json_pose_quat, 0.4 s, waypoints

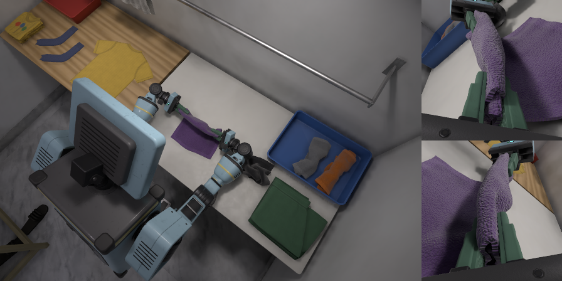R 557 -54 88, 0 97 -23, 61 19 77, 15. L 556 132 89, 3 -97 -24, -61 17 -77, 14. Base. Camera 202 -385 1267, 25 25 -94, 61 -79 -5
{"right": {"position": [0.557, -0.054, 0.088], "rotation": [0.203, -0.254, -0.743, -0.585], "gripper": 0.015}, "left": {"position": [0.556, 0.132, 0.089], "rotation": [0.191, 0.263, -0.742, 0.587], "gripper": 0.014}, "base": [0.000, 0.000, 0.000]}

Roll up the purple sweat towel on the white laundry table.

{"right": {"position": [0.553, -0.055, 0.096], "rotation": [0.064, -0.066, -0.770, -0.631], "gripper": 0.010}, "left": {"position": [0.552, 0.133, 0.096], "rotation": [0.054, 0.079, -0.774, 0.626], "gripper": 0.010}}
